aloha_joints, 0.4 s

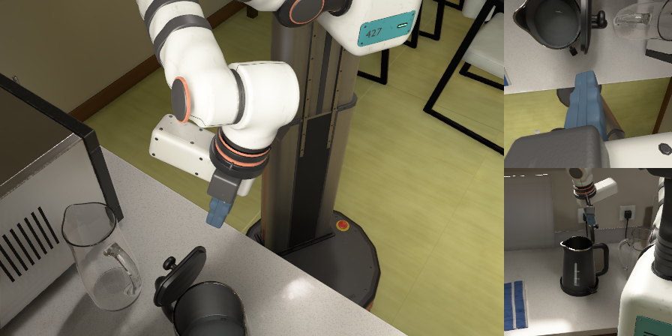R joints -11 121 88 -74 84 -137, 366 -425 1195, -8 -26 -96, -66 -71 25, 0. Torso joints 897. Camera 735 -532 1720, -61 26 -75, 39 92 0
[-0.194, 2.119, 1.539, -1.288, 1.469, -2.397, 0.00, 0.897]

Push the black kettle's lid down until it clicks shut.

[-0.092, 1.889, 1.476, -1.596, 1.622, -2.266, 0.00, 0.897]
